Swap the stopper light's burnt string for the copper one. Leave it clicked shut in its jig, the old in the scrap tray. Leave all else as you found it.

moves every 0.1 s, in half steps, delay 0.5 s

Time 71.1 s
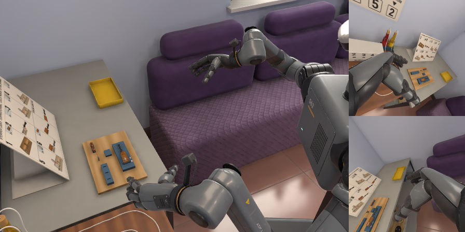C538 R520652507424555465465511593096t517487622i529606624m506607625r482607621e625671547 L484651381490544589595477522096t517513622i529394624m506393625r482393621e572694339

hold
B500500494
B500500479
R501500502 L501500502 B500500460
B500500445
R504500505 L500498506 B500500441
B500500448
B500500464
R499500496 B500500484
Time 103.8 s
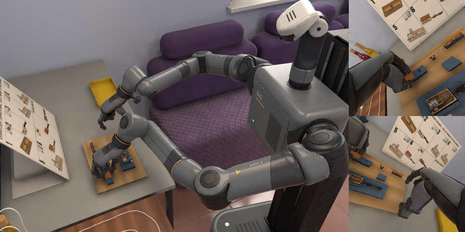C538 R435697487500600499402500480035t517512613i527583618m506544575r487540567e528663551 L436707436496600496592505538020t516472623i525435625m506434625r486457556e523662379

Rt500498500i500496500
Rt500502500i500495500
Rt500504500
Rt500504500i500498500
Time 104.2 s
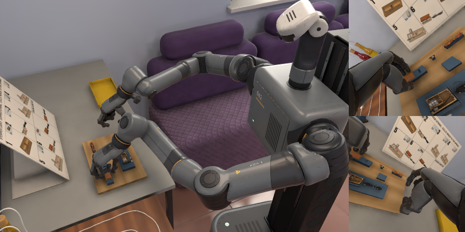C538 R435697487500600499402500480014t517525607i526568609m506544575r487540567e528663551 L436707436496600496592505538029t517476623i526430625m506431625r487460564e523662379

Rt500504500
Rt500502500
Rt501505498i500493497m500500498r500500499
Rt500501500i500501500m500500499r500500501
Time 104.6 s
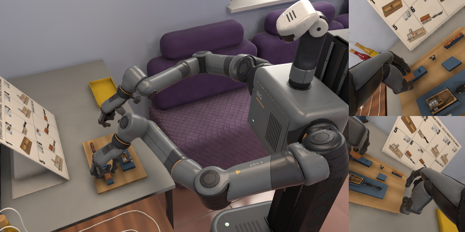C538 R435697487500600499402500480015t517523608i526566609m506544575r487540566e528663551 L436707436496600496592505538029t517476623i526430625m506431625r487460567e523662379

Rt500499500i500502501m500500501r500500501
Rt499499501m500500501
L500494500
L500488500
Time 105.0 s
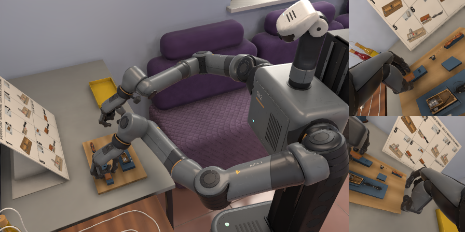C538 R435697487500600499402500480010t517528608i525564609m506544575r487540566e528663551 L436707436496600496592505538029t517476623i526430625m506431625r487460567e523662379

L502480501502502499500
L507472502506504500500
L511472503515508502500
L516482506524512503500
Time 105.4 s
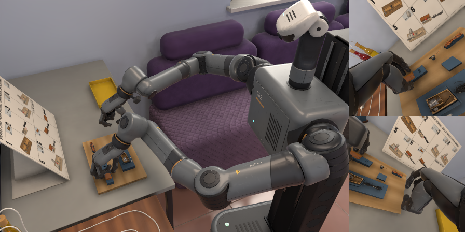C538 R435697487500600499402500480009t517529608i526564609m506544575r487540567e528663551 L436707436496600496592505538029t517476623i526430625m506431625r487460567e523661379

L519488509528516504500
R501500498 L520490511530518503500
R502502493 L521492513532518503500
R506504486 L521494513532518503500
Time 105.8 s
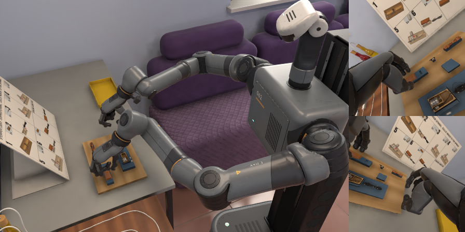C538 R435697487500600499402500480009t517529608i526564609m506544575r487540567e528663551 L436703437496600498593504537029t517476623i526430625m506431625r487460567e523661378

R508506479 L520494511532518503500e527524458
R511508474 L520492511532518503500e528522460
R511510474 L520494511532516503500
R511508474 L520494511532516503500
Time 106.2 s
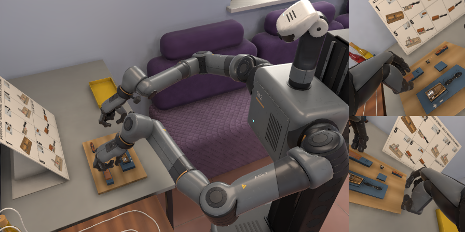C538 R435697487500600499402500480009t517529608i526564609m506544575r487540567e528663550 L441699440494598521597500525029t517476623i526430625m506430625r487460567e528667365

R512508471 L520494511532518503500
R512508469 L520494511532518503500
R512508471 L521494513532518503500
R511510474 L518494511530516503500
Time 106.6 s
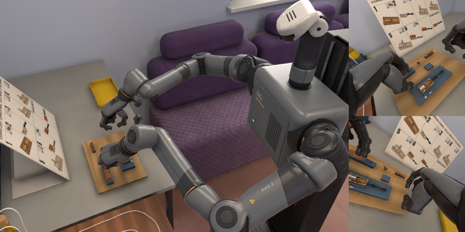C538 R437699482500600499402500480009t517529608i526564609m506544575r487540567e527665549 L445697443496590544599498512029t517476623i526430625m506430625r487460567e534672358

R508508479 L514496511524512503500
R506504486 L511498507517508501500
R504502493 L505498503511504501500
hold
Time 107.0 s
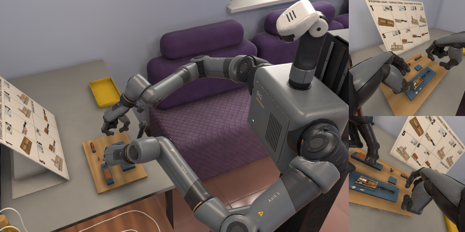C538 R439700477500600499402500480009t517529608i526564609m506544575r487540567e526667547 L449696446501579562600499500029t517476623i526430625m506430625r487460567e538676354

hold
R505502488 L501506504
R510504476 L505512509
R512512465500498500500 L507522517498498501500
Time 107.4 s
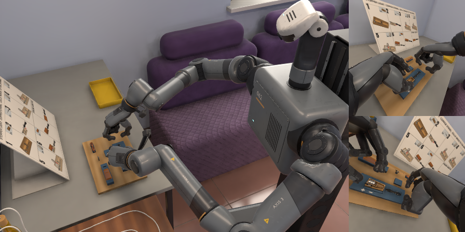C538 R441702472500600499402500480009t517529608i526564609m506544575r487540567e525669545 L452694448506566574600502491029t517476623i526430625m506430625r487460567e543680352

R516522462 L508528520
R510532472e497512489 L505528517
R504534486 L503524511
R501528496 L504520505
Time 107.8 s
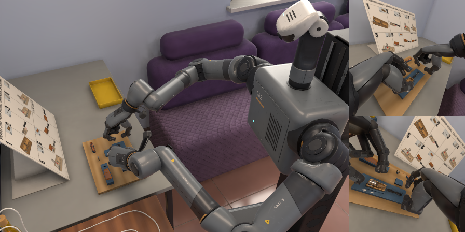C538 R442702471500600499402500480009t517529608i526564609m506544575r487540567e524669545 L452694449506565576599502490029t517476623i526430625m506430625r487460567e543681352

R502524499 L502518501
R500514500 L502514499
R500510500 L501514498
L501514498
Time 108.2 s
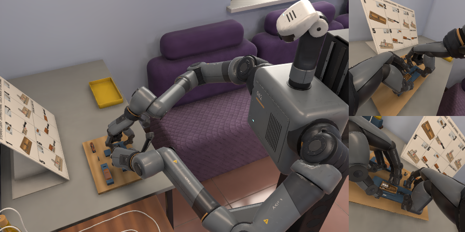C538 R444706464500600499402500479009t517529608i526564609m506544575r487540567e523672542 L454700452505566575600503491029t517476623i526430625m506430625r487460567e544684354

hold
hold
Rt500505500i499495500
Lm500501500
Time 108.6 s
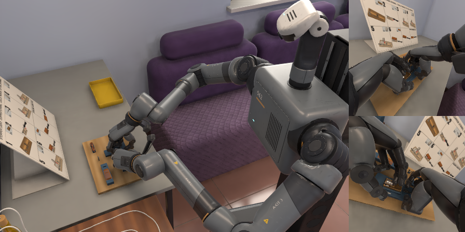C538 R445711464500600499402500479009t517529608i526564609m506544575r487540567e524674541 L454702453504565576600504491029t517476623i526430625m506430624r487460567e545685355

Ri499495500
Ri499495500 Lm500501501
Rt500501500i499495500
Rt500502500i499495500
Rt500503500i500500499 Lm500501501
